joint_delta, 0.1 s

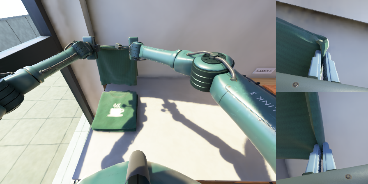R joints 94 -4 -103 40 -149 31 -13, 787 43 1177, 95 20 -25, 25 5 97, 6. L joints 81 33 -74 65 23 -36 -33, 788 253 1180, 97 0 -25, 25 0 97, 7. Torso joints 467. Base. Head 0 41. Camera 114 0 1403, 75 0 -66, 0 -100 0

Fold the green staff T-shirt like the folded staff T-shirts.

R484496497492467493525498 L485497504494478510514498 B500500500 E500500
